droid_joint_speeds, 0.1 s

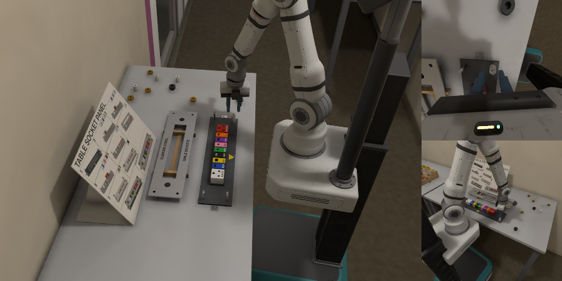R joints 31 17 141 0 22 44, 341 -167 73, 0 0 -100, -96 -26 0, 31. Torso joints 480. Base. Camera 179 1176 1145, 14 -72 -68, -98 -20 1

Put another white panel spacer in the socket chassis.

[0.04, 0.19, -0.61, -0.01, 0.39, 0.05, 0.66, 0.000, 0.000, 0.000, 0.00]
